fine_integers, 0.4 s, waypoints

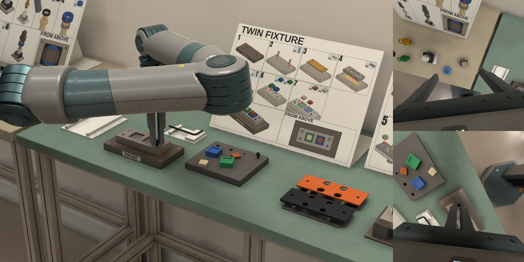R 330 -463 60, -1 0 -100, -45 89 0, 9. L 672 37 284, 0 0 -100, 0 -100 0, 128. Camera -1098 -820 817, 88 16 -45, 17 -98 -1
33041,-46250,6032,7223,-30496,-36,878,67211,3655,28353,-31394,0,27,12800

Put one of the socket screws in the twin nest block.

33018,-46216,5617,863,-31371,43,0,67205,3664,28355,-31404,0,11,12800
